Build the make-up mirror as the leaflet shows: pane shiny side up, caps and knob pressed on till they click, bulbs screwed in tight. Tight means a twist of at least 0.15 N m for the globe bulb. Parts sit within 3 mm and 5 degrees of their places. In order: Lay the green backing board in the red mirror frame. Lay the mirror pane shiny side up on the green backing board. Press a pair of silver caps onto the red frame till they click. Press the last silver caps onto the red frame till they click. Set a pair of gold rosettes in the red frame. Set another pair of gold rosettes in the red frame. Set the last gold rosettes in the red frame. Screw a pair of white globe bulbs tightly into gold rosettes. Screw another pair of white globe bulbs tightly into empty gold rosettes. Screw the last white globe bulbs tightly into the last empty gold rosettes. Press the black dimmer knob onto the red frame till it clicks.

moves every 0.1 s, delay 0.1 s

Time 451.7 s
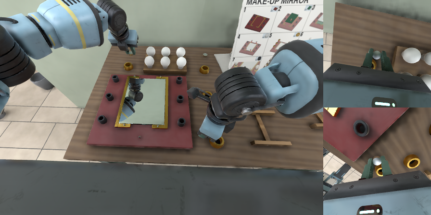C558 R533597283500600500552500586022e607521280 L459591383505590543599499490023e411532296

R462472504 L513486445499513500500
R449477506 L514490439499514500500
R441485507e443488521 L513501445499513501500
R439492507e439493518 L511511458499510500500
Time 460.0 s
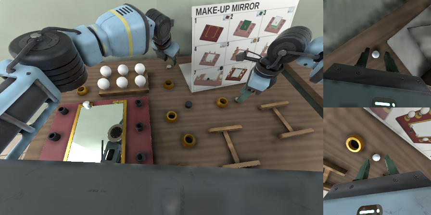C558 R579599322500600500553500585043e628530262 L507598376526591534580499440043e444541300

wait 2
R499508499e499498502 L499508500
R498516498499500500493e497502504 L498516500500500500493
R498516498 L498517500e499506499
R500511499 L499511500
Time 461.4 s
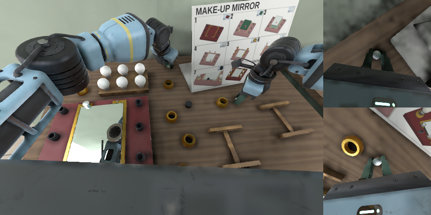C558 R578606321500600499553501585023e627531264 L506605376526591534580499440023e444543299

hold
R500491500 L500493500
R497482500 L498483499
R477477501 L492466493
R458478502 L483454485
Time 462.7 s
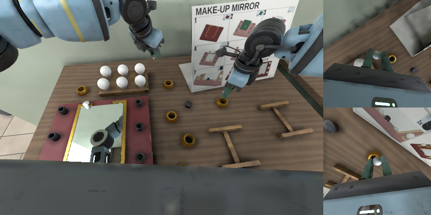C558 R561596321500600499553501585023e619526272 L491580362526590534580499440023e416526297

B499500501
B494501509
B484503525
B473504543
B464505556
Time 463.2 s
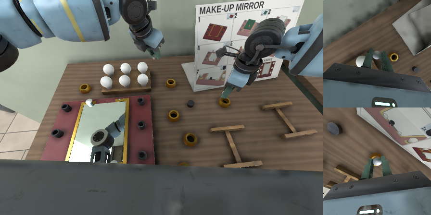C559 R561596321499600499553501585023e617526272 L491580361526591533580499440023e414526293

R499498498501500500500 L499498497 B459505563
B457505566
B460505562
B465505555
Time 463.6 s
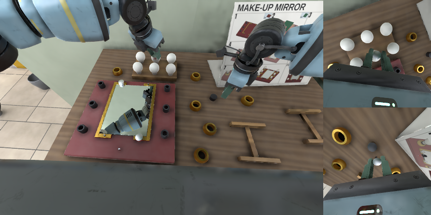C558 R561595321499600500553500585023e617526272 L491580361526590534580499440023e413526293

B473504542
B484502525
hold
hold
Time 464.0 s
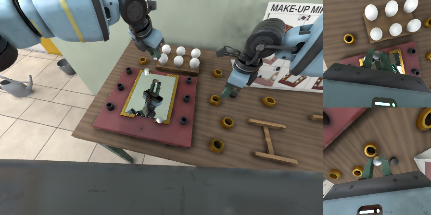C558 R561595321500600500553500585023e620527272 L491579362527590534580499440023e416527298

hold
hold
hold
hold
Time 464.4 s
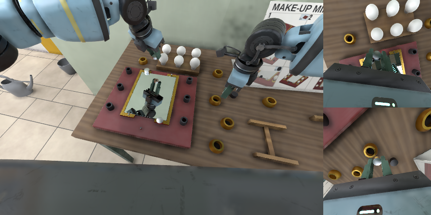C558 R561595321499600500553501585023e619526272 L491580361526590534580499440023e416526297

hold
R490494506500496500500 L496500487500510500500
R477488513500491500500 L490499470500521500500
R459484522500485500500 L482500451500534500500
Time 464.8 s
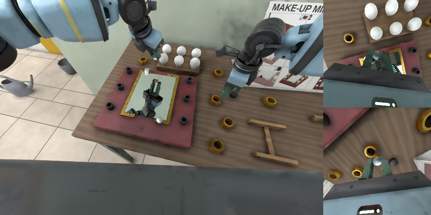C558 R558594323499600500549501587023e615525275 L490580357529590531574500432023e410527295

R447484529500480500500 L477501436500545500500e450507480
R440485533500477500500 L474503428499550500500
R438488534501476500500 L474504426499552500500
R439492534501476500500 L473508426499552500500e468513480
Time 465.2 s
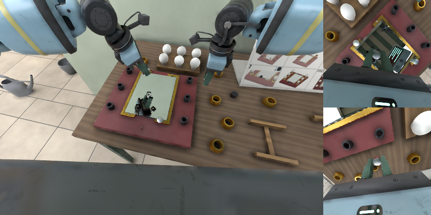C558 R535587335499600499521501598023e592525289 L481580330542590508518500402023e390532286

R440497533501477500500 L473512429499550500500e473510481
R452507527501481500500 L478517443499540500500
R465515520501486500500 L484522459499529500500
R483519511501493500500 L492521478499515500500
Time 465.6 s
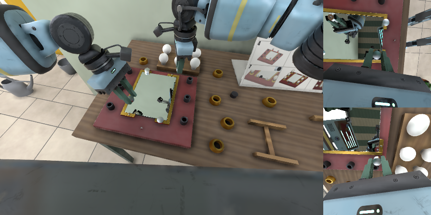C558 R512588348500600499490501599023e567529295 L471586303539590481455501411023e382537280

R495515505501498500500 L497516493500505500500
R501508502 L500508499
R501503500
L500500500
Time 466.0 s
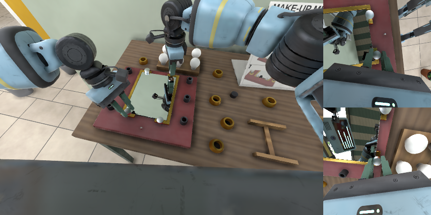C558 R509593350500600500486500599023e564531295 L470592299537590478448501415023e381539279

hold
hold
hold
R501503501 L500503500
R501507501 L501507501
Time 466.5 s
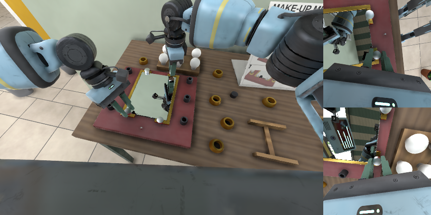C558 R509594350500600500486500599023e564531295 L470592299537590478448501415023e381540280

R501508501 L501508501
R500507501 L500507500
R500506500 L500506500
R500506500 L500506500
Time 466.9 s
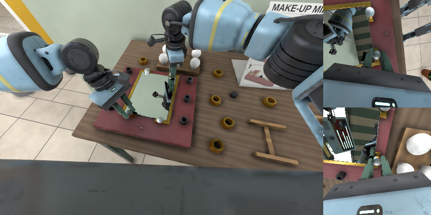C558 R509597350500600500486500599023e564533296 L470596300537590478448501415023e381541280

R501507500 L500506500
R500506500 L500505500
R500507500 L500506500
hold
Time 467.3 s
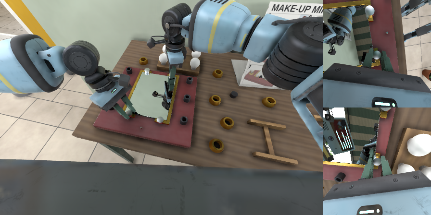C558 R509598350500600501486499599023e564534296 L470597300537590478448501415023e381542280

hold
R501504500 L501503500
R501503500499500500513 L501502500500500500513
hold
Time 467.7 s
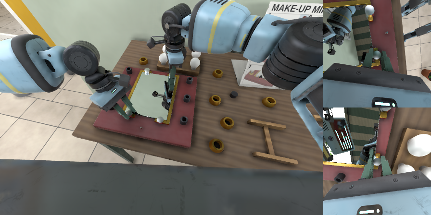C558 R509598350499600500486500599028e564534296 L470597300537590478448500415027e381542280

L501501500
hold
R500499499 L500498500
R500491499 L500494501
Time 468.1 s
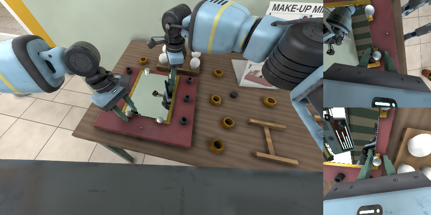C558 R509598350500600500486500599036e564534296 L470597299537590478448501415036e381542280

R500482497 L501489499501500502500
R499478481e516481498 L510484489505500509500e512481511
R498480464 L521483479510500516500e530472523
R500486464 L527487473513500520500e545467529
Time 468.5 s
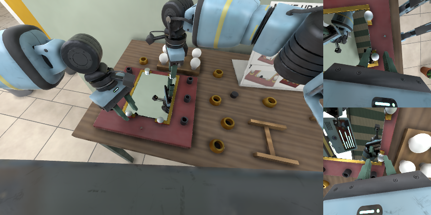C558 R509590342500600500486500599036e570527295 L475590295526595484448500415036e388535285

R500493473 L527492473513500520500
R499499487 L519496480510500516500
L512499487507500511500
L506499494
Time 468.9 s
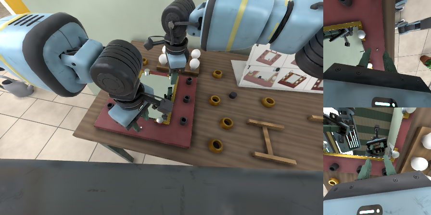C558 R509590335500600500486500599036e574526294 L483590286502600499447500415036e407526295

L502499498501500501500
hold
L500500500
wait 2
B500498496
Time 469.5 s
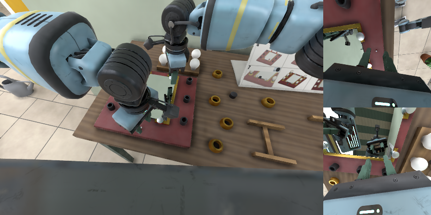C558 R509590335500600500486500599036e574526294 L484589286501600500447500415036e409525295

B500491484
B499483469
B499477458
B499475455
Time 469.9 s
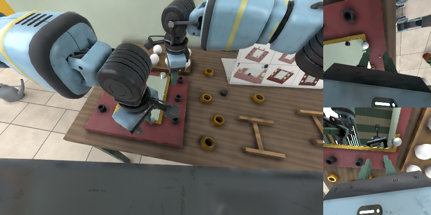C558 R509590335500600500486500599036e574526294 L484589286501600500447500415036e409525295

B499478460
B499485472
B500494489
hold
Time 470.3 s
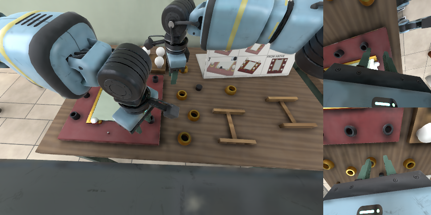C558 R508590335499600500486500599036e573526294 L484589286500600500447500415036e408525295

hold
R500500500
hold
hold
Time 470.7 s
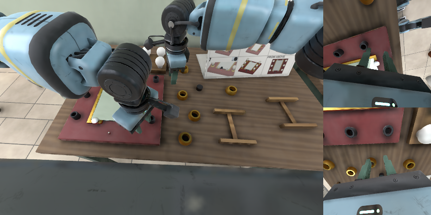C558 R509590335499600500486500599036e574526294 L484589286501600500447500415036e409525295

hold
R500500500500501500531 L501500500500500500531
R505501497500506500500 L509500499500499500500
R511502493500513500500 L521500497500497500500
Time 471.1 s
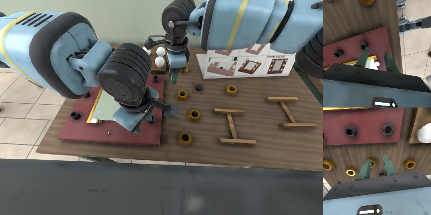C558 R510590335500600500490500599050e575526294 L486589286501600500448500415059e411525295

R519506489500523500500 L538501495500495500500
R525509485500531500500 L551503494500493500500
R524513486500529500500 L557506493500492500500e561500507
R518515490500522500500 L555508493500493500500
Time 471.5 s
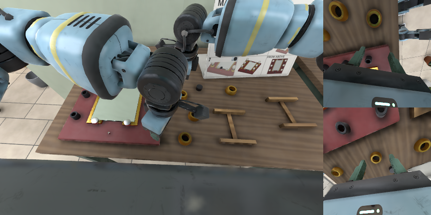C558 R518593329500600500528500596067e585526292 L505591284500600500456500410067e431526299

R509516494500512500500 L544512494500494499500
R503514498 L531516496500496499500
R499508500 L515516499500498499500
R499503500 L504514500
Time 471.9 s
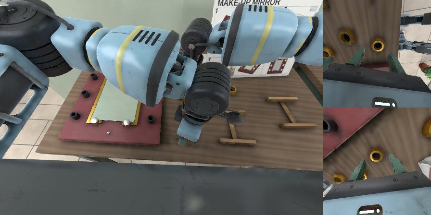C558 R521599328500600500538500593067e588528291 L519597282500600499462500408067e446530299

L500508500
L500503500
hold
hold
hold
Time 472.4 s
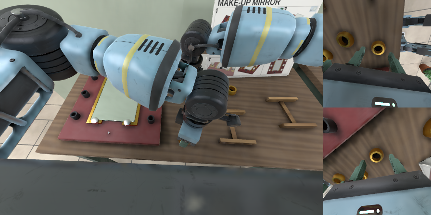C558 R521599328500600500538500593067e588528291 L519599282501600500462500407067e446531299

R499510499 L500505499
R498519499500500500493 L501511497500500500493
R498520499 L501516497
R499514500 L500516499
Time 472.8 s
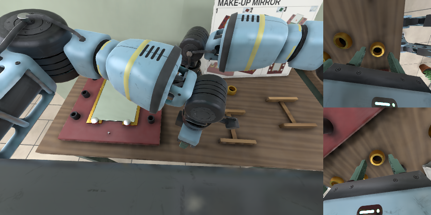C558 R520605327500600500538500593060e587531292 L520603281501600500462500408060e447534299

R500508499 L500513500
L500509500
L500505500
hold
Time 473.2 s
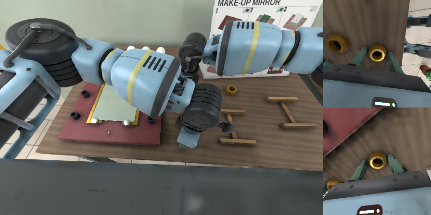C558 R520607327500600500538500593060e587532292 L520607281501600499462500408060e447536299

hold
R500500500500500500460 L500500500500500500460
R500500500500500500460 L500500500500500500460
R500500500500500500460 L500500500500500500460
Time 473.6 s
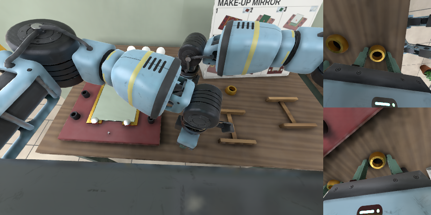C558 R520607327500600500538500593046e587532292 L520607281501600500462500408047e447536299

R500500500500500500490 L500500500500500500490
R500500500500500500490 L500500500500500500490
R500500500500500500490 L500500500500500500490
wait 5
L500493500
L497484501
L483472503500501500500
